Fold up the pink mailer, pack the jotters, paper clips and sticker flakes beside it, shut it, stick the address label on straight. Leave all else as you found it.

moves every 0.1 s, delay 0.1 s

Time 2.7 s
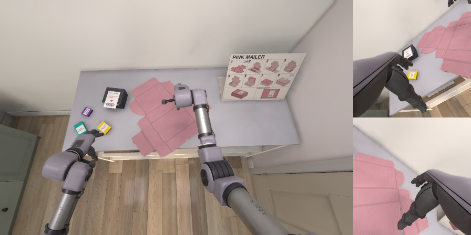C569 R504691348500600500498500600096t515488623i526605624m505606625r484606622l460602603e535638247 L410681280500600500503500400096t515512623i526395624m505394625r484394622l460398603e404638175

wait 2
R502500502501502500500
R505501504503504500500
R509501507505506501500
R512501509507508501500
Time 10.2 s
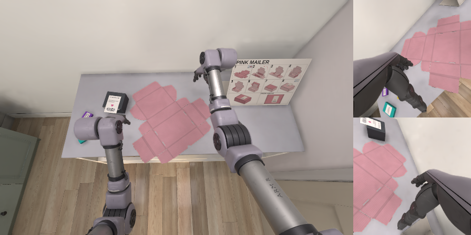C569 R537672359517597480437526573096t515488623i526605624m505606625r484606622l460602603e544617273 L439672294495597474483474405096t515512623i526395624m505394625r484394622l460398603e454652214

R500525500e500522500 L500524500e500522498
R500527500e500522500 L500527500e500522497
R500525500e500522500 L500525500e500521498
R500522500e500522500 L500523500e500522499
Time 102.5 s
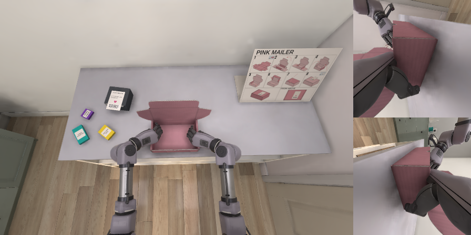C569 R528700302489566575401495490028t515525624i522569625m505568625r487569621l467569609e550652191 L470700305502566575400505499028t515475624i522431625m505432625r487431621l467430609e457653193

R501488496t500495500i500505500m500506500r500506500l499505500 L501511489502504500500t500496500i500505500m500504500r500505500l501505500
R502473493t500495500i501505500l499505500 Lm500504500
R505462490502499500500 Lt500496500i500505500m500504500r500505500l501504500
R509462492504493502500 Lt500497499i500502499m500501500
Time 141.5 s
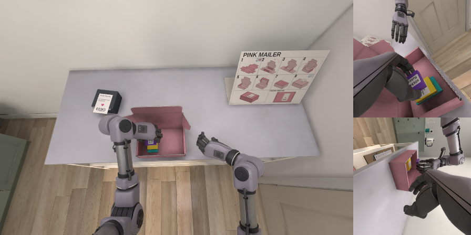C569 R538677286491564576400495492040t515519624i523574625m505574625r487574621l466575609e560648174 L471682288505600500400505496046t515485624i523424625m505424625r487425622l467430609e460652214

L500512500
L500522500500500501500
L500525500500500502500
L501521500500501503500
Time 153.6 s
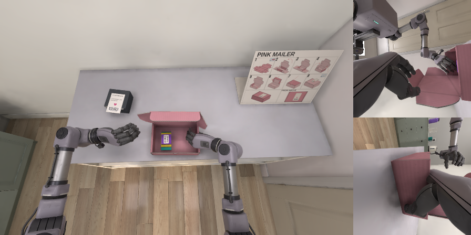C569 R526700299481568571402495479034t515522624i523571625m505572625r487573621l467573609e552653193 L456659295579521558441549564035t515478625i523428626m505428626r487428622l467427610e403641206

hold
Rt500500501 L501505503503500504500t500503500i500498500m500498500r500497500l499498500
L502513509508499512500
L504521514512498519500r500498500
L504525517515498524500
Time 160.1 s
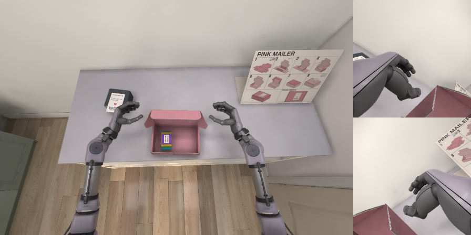C569 R544659315409517538536486592042t515518624i523575625m505576625r487575621l466576609e581650193 L459659316592517536533514407042t515482625i523424626m505425626r487424622l466424610e425651195

hold
R501499500
L500500501
hold
hold
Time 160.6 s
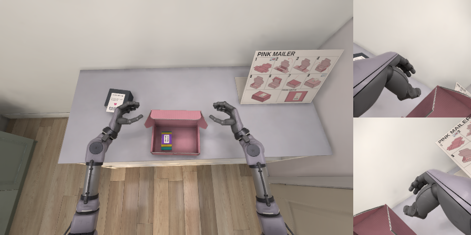C569 R544659315409518538536486592042t515518624i523575625m505576625r487575621l466576609e581650193 L459659316592517536533514407042t515482625i523424626m505425626r487424622l466424610e426651195

L500500500
hold
R497500495499501501500 L504500495499500499500
R490500486498501501500 L510500486498500499500
R484501480497498501500 L515501480497502499500
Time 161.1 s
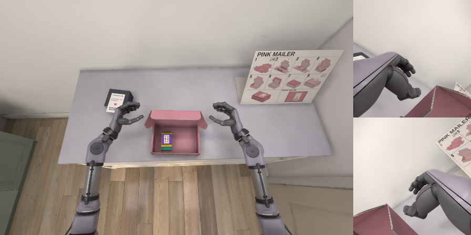C569 R543659313409518539537488592042t515518624i523575625m505576625r487575621l466576609e579650190 L460659314592517535533512407042t515482625i523424626m505425626r487424622l466424610e427651192

R481502480497494501500 L518502480497507499500
R479502486497489501500 L522502487497511499500
R476501492497486501500 L524502492497515499500
R475501495498486501500t500499501 L525501494498515500500
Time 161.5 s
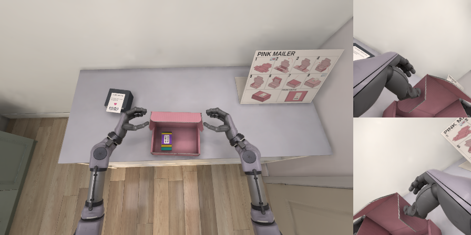C569 R534660306405518525524492597042t515519624i523575625m505576625r487575621l466576609e575650188 L469660307596517521520508402041t515481625i523424626m505425626r487424622l466424610e431652191

R474501497499487501500 L525501496499513500500
R479501498500491500500 L520501497500509500500
R489501500500495500500 L511501500t500501499
L503501500t500502499
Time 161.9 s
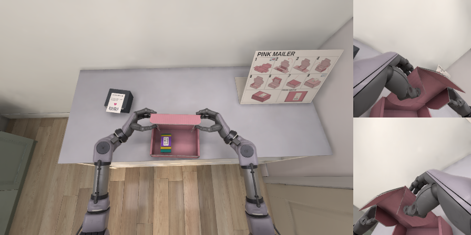C569 R525660305402517512511493599042t515519625i523575625m505576625r487575621l466576609e571652192 L477661306598517508507507401041t515481624i523424626m505425626r487424622l466424610e435653195

hold
hold
L500500500
Lt501502501
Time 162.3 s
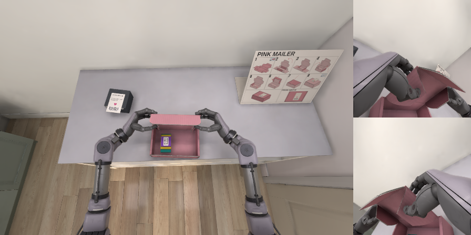C569 R525660305402517512511493599042t515519625i523575625m505576625r487575621l466576609e572652193 L477661306598517508507507401042t515482623i523424626m505425626r487424622l466424610e435653195

R500502498502500499500 L500501498501500500500
R499507488509499497500t501499500 L500506489508502502500
R499515477516498495500 L499513478517503504500
R499522472522497493500 L498520473523504506500
R501525476525496492500 L497524476526504507500t499500500i500501499
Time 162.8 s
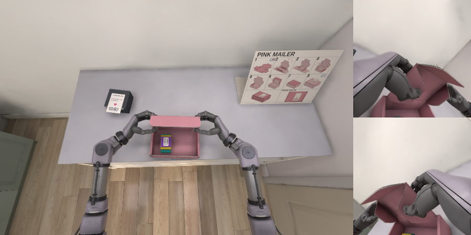C569 R525664299403520513508478597043t516518625i523575625m505576625r487575621l466576609e576650188 L477664300598520508503523403044t516483624i523424626m505425626r487424622l466424610e430651191

R503528484527495491500t499500499 L497528484527505507500
R504529490527496492500 L496530490527504507500i500502499m500501499
R504529496527497493500i500499500 L496530496526503506500t499499501i500503500
R503524499523498495500t499501500r500499500l500499500 L497526499523502504500t500495500m500503499r500503500l500502500
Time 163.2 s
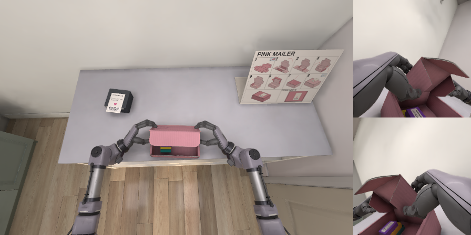C569 R526676292405526516499443582044t515517624i523577625m505576625r487575621l466576609e581650193 L475675294596526511494558419045t515483624i523423625m505424626r487424622l466424610e425651196

R502514501514499497500t500507500i500496500m500498500r500496500l501496500 L499521500514501502500t500489498i500505499m500504499r500505500l501505500
Rt501514498i499493499m500496499r500495500 L500516499t501484497i499508499m500506499l501504500
Rt501516497i499492498m500496499l501497500 L500511497t500491498i500506499m500504499r500502499
Rt501509498i500495499r500504500l499503500 Lt500498500m500505500l500502500
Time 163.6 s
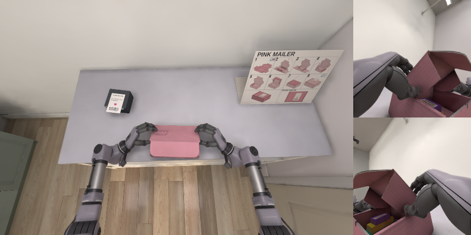C569 R527681293406526520495429571032t515525623i523572625m505573625r487571621l467572609e581650197 L475682294596525515492571430032t516472623i523425625m505425625r487425622l467428610e426651201

Rt500500501i500499500m500498500r500498500l501496500 Lt499504501i500503500m500504500r500502499
Rt500496502i500501501r500495500l501495500 L500505499499500500500t499506501i500502500m500503500r500501500
Rt500494502i500504501m500503501r500503500l499503500 Lt499507501i500501500
Rt500489501i500505501r500505500l499506500
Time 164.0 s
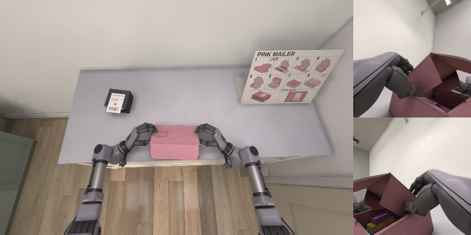C569 R527681293406526520495430571029t515527624i523570625m505571624r487569621l467569609e581650197 L475682294596525515492572431030t517471623i523426625m505425626r487424622l467430610e426651201

Rt501489501m500504501r499506500l499506500 Lt498508501i500501500
Rt501491500m500502500 Li500501500r500501500
Rt501494500i500501500 Li500499500m500502499
Lt498509501
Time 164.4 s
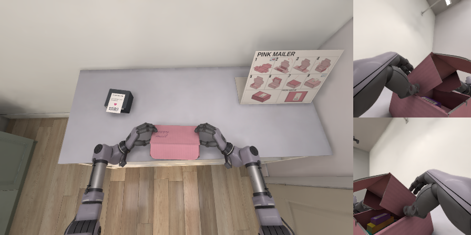C569 R527681293406526520495430571044t515516624i523575626m505575625r487576622l466576609e581650197 L475682294596525515492571430031t517471623i523425625m505425626r487424622l467430610e426651201

R501500498501499498500t500498500 L501505498
R505495493504498489500t500499500 L501507498i500501500m500502500
R510488488506497481500 L501509497
R511479481506496480500t500501500
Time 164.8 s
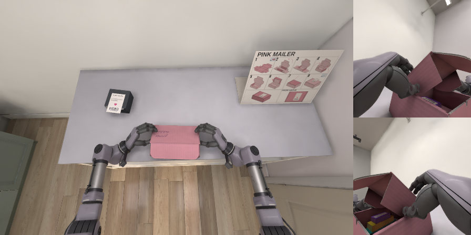C569 R528680291408535519486428568046t515515624i523575626m505576625r487576622l466576609e585649193 L475683294596525515492571430032t519471623i523424625m505424626r487424622l467430610e427651201

R507474477504497485500 Lr500501500
R502469471502499492500t500503500
R498466468501500498500
R495463466
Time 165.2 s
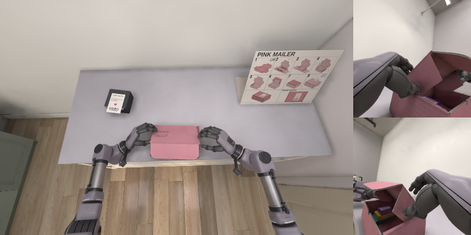C569 R531669282416551518471429564044t515516624i523575626m505576625r487576622l466576609e596642180 L475683294596525515492571430032t519471623i523423625m505423626r487423622l467430610e426651201

R490466469
R476479478t500501500
R462494489
R457505498
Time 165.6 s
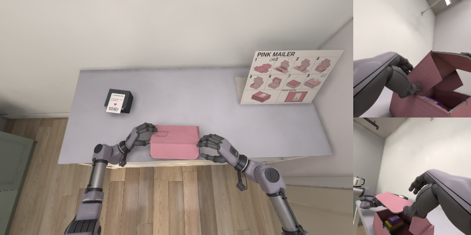C569 R524658271416551518471429564043t515518624i523575626m505576625r487576622l466576609e586642170 L475683294596525515492571430032t519470623i523423625m505423626r487423622l467430610e426651201

R463513503 L500508497
R471520506
R478526509t499500500
R487530513502499499500
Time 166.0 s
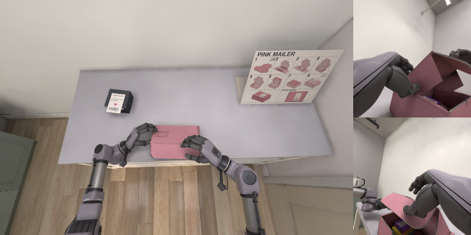C569 R509664273415550518472428564042t516519624i523575626m505576625r487576622l466576609e561647171 L475683294596525515492571430031t520470623i523424625m505424626r487423622l467430610e427651201

R496527514503498499500
R501517510t498499500
hold
R501502499
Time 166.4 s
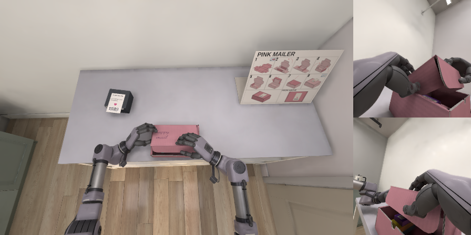C569 R507672278415550518470427561042t517519624i523576626m505576625r487576622l466576609e561650177 L475683294596526515492571430028t521469623i523425625m505426626r487424622l467430610e426651201

Rt497498500
R501502499t496498500 Lt494512501
R502508500501498499500
R502515500502497499500
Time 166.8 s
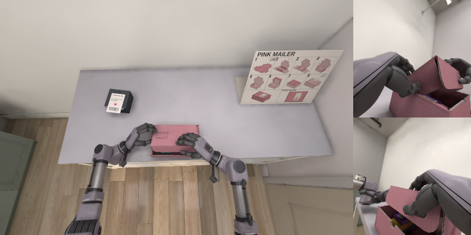C569 R507674278415550517469427561042t516519624i523576626m505576625r487576622l466576609e561650178 L475683294596526515492571430027t521468623i523425625m505426625r487424622l467430610e427651201

R503517500498500500500i500499499
R502517499492503502500t497498500i500498499 Li500502500r500502500l499496500
R502514498489506502500 Lt492517502i500499500m500498500r500500499l499494500
R503510498489507501500m500498500r500498500 Lt491520501i500499500
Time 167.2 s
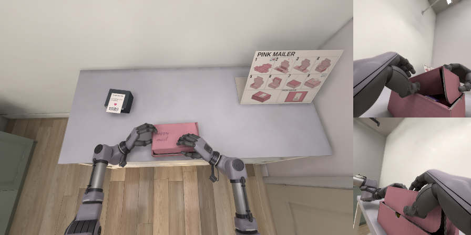C569 R507679278415550516472431567045t513516624i523574625m505577625r486578622l465578609e561650179 L475683294595526515492570430028t521470623i523426625m505426625r487425622l466427610e426651201

R502507498492505501500i500501500r500496500 Lt490521501r500499500
Ri500501501m500498500l501496500 Lt489522500
R503505498t502502500m500499500r500495500 Lt488523499
Rm500501500l501495500 Lt488523499
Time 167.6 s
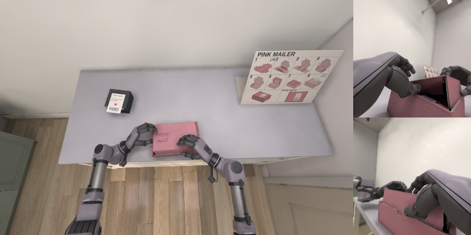C569 R507680278415550517475434571044t513516624i523575626m505575625r487577622l465579609e560649177 L475683294595526515492570429034t519474624i523425625m505424625r487424622l466424610e427651201

Rt502503500m500501500l501495500 Lt487524498
Rt502503500r500495499l501495500 Lt486525498
Rt501502500l501495500 Lt485526497
Rt501502500 Lt485526497
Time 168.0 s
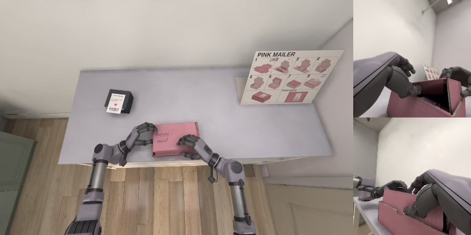C569 R507680278415550517475434571043t515518624i523575626m505576625r487576622l466577609e560650177 L475682294595526515492570429037t519476624i523425625m505424625r487424622l466424610e427651201

Rl501495500 Lt484526496
Lt483526496
Rt500502500l501494501 Lt483525496
Rr500495499 Lt483524496
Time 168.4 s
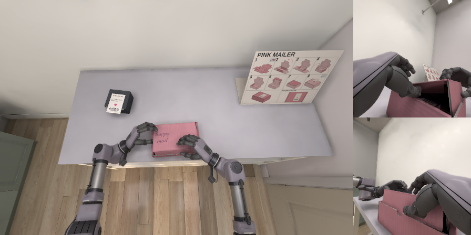C569 R507680278415550516475434571043t515518625i523575626m505576625r487576622l466577609e560650177 L475682295595526515492570429038t518477625i523425625m505424625r487424622l466424610e427651200

Lt482523496
Lt482521496
Rt500503500l501494500 Lt482520496
Lt482519496
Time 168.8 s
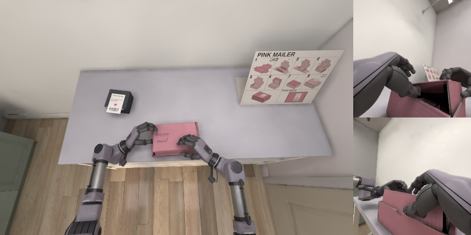C569 R507680278415550517475434571043t515518625i523575626m505576625r487576622l466577610e560650177 L475682294595526515492570429036t518476624i523425625m505424625r487424622l466424610e427651200

Lt483518496
Lt483517496
Rt499503499 Lt483516496
Rl501493499
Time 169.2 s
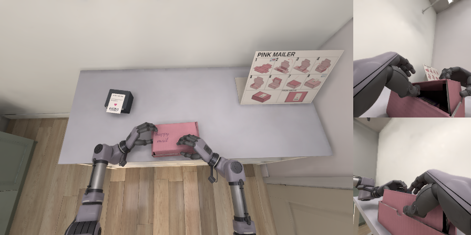C569 R507680278415550517475434571042t515518625i523575626m505576625r487576622l466577610e560650177 L475682294595526514492570429033t518473623i523425625m505424625r487424622l466424610e427651200

Lt483518497
Rr500495500
hold
R504501495496500500500
R505497493494499500500
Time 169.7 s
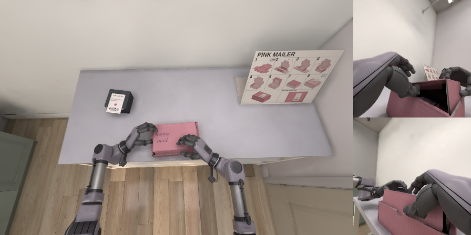C569 R507680278415550516475434571042t515519624i523575626m505576625r487576622l466576609e560650177 L475682294595526514492570429033t518472622i523425625m505424625r487424622l466424610e427651200

R505494491493499500500
R505492490494499501500t500501500
R504494491495499501500t500499500r500496499l501494500 L499507496
L498500499
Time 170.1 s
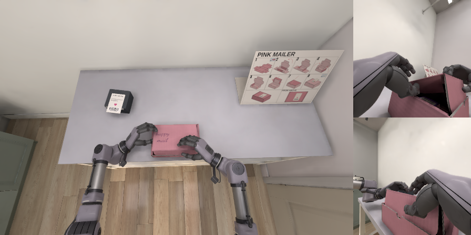C569 R509676275414550510473439574040t515520624i523575626m505576625r487574622l466573609e561649176 L475682294595526514492570429031t517471621i523425625m505424625r487424622l466424610e426651200

R502500496t500498501 L490497499
Rr500498499l501497501 L478496498
Rr500500499l500499501 L473494497t493512499
Rl500500501 L471493497t496507500
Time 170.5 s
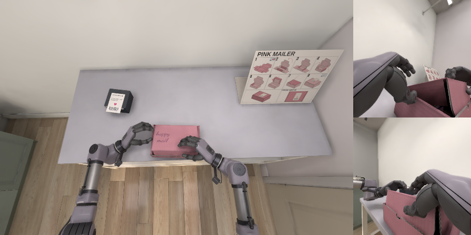C569 R509676275414550510473440575042t515518625i523575626m505576625r487572621l467572610e562649175 L468679293595526515492570429049t502489620i523425625m505424625r487424622l466424610e420649200

Rr500501500l500501500 L479494499t509496503
Rr500503501l500501500 Lt512492504
Rl500501500 L499500500t511492503
Rl500502500
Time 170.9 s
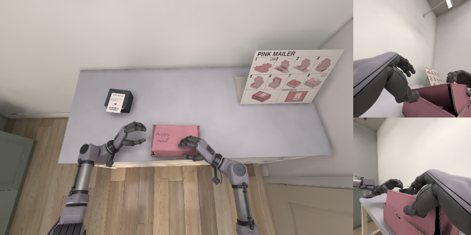C569 R509676275414550510473440575042t515518625i523575626m505576625r487575621l466573610e562649175 L463678293596526515492571430044t513484624i523425625m505424625r487424622l466424610e416648200

hold
Rl500502499 Lt501499500
Rl500502499
L501500500500500501500t501502500i500498500m500498500r500498500l499497500
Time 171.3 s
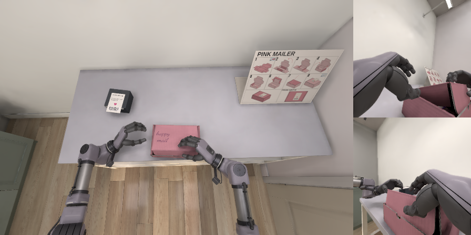C569 R509676275414550510473440575042t515518625i523575626m505576625r487575622l466576609e562649175 L463678293596525515492571430042t515482624i523425625m505424625r487424622l466424610e416648200

L506499498500499502500t500506500i501494500m500494500r499494500l499494500
L510498495499498502500t500509500i501491500m500491500r499491500l498491500
L513498494499498503500t500510500i501491500m500491500r499491500
L513498494500498503500
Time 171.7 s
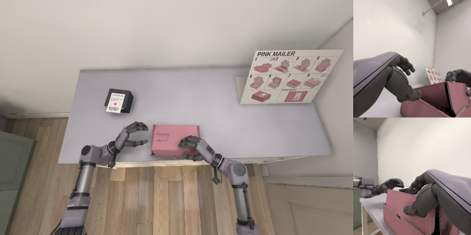C569 R509676275414550510473440575042t515518625i523575626m505576625r487576622l466577609e562649175 L466677292594529516491570429059t515490624i524416625m505416626r486416622l464415610e417648196

L513497495500498503500l500499500
Rl500499501 L513497494499498503500i500499500r500499500l500498500
L512497494499497503500
L511498494500497502500
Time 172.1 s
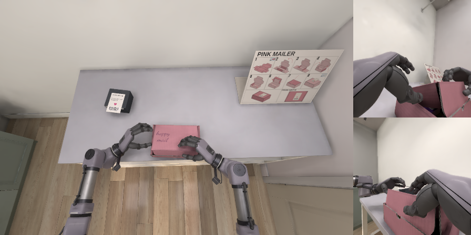C569 R509676275414550510473440575042t515518625i523575626m505576625r487576622l466577610e562649175 L471676290592533519490569428065t515494624i524413625m505413625r486413622l463412609e420649190

Rl500499500 L507504496
R499502500501501500500 L503510498500500501500
R497505501505503499500 L500514499
R496508501509504498500r500499500 L499513499
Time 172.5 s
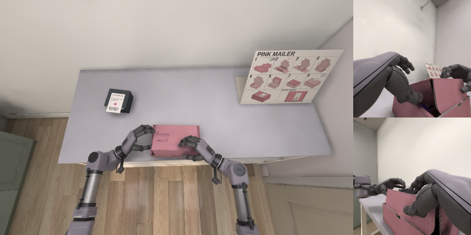C569 R509677275415550513474438574042t515518625i523575626m505576625r487576622l466576610e561648174 L473679288592534520490569428065t515494624i524413625m505413625r486413622l463413610e423649189

R497506502511500498500 L499508499
R498501504511496498500t500500499
R499493505510494498500 Lt497505500
R498489504508495499500 Lt496507500
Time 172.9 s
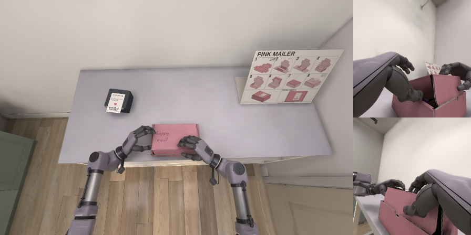C569 R508677276416551518470428562042t515518624i523575626m505576625r487575622l466576610e562649177 L473681288592534520490569428061t518489624i524413625m505413625r486413622l463413610e423650190

R499492502
R500498500 Lt495509500
R500505499498501500500 Lt495510499
R501509499496502501500
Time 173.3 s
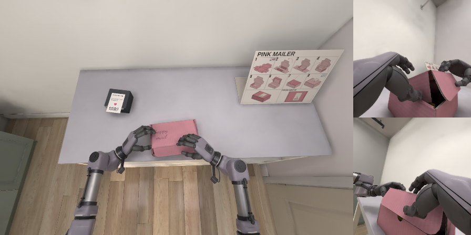C569 R508676277415550518469426560042t516518624i523575626m505576625r487575622l466576610e563650178 L473680288592534520490569428061t517489625i524413625m505413625r486413622l463413610e423650190

R501511499495503501500 Lt494511499
R501511499494504501500 Lt494512499
R501510498491506502500t499501501r500499500
R502508497490506502500 Lt494513498
